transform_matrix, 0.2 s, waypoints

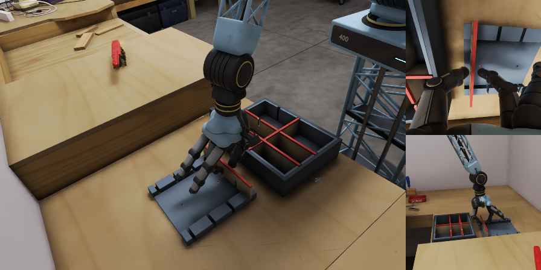R 679 89 64, 10 2 -99, 98 20 10, 18, tips 0 -22 176, 30 124 157, 0 20 178, -30 125 157. Camera 885 561 614, -24 -73 -65, -91 40 -12
matrix: -0.196 0.975 0.100 0.679 0.981 0.195 0.020 0.089 0.000 0.102 -0.995 0.064; gripper: 0.018; thumb: 0.000 -0.022 0.176; index: 0.030 0.124 0.157; middle: 0.000 0.020 0.178; ring: -0.030 0.125 0.157

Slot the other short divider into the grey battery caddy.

matrix: -0.196 0.975 0.101 0.678 0.981 0.195 0.020 0.090 0.000 0.103 -0.995 0.064; gripper: 0.008; thumb: 0.000 -0.017 0.176; middle: 0.000 0.014 0.178; ring: -0.030 0.126 0.156
